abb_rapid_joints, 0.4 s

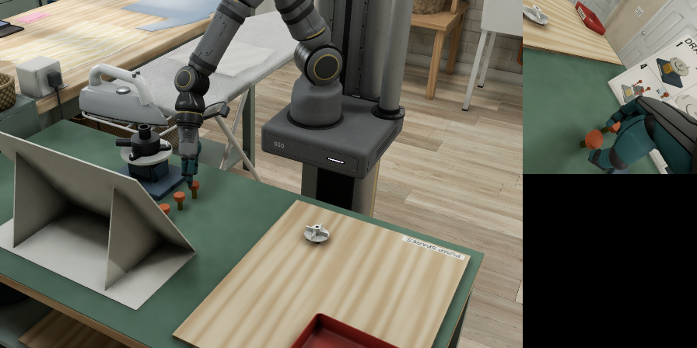R joints 44 21 10 124 64 31 -114, 425 -139 60, 0 0 -100, 92 38 0, 25, tips 13 13 104, 13 66 106, 5 36 62. Torso joints 576. Base. Camera 1377 569 811, -74 -41 -53, -49 87 1
MoveAbsJ [44.4,20.9,9.7,123.6,64.5,31.0,-114.1], vmax, fine, tool0;
g_MoveTo 25.4;
Set_thumb [12.8,12.8,104.4];
Set_index [13.3,65.5,105.6];
Set_middle [4.8,36.2,61.9];
Set_torso [576.1];
Set_base [0.0,0.0,0.0];

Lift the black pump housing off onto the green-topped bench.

MoveAbsJ [36.1,4.0,1.3,126.6,42.0,18.5,-57.2], vmax, fine, tool0;
g_MoveTo 25.8;
Set_thumb [13.0,12.5,104.4];
Set_index [13.3,65.3,105.6];
Set_middle [4.8,36.3,61.5];
Set_base [0.1,0.1,0.0];
